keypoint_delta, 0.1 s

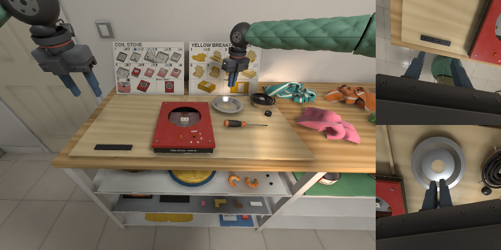R 213 331 682, 0 100 0, 95 0 32, 7. L -291 212 388, 0 99 14, 100 0 -2, 52. Base. Camera 476, 0 66 75, 100 0 0

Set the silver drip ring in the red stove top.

R500501500496501498504501502 L500500500 B500500500
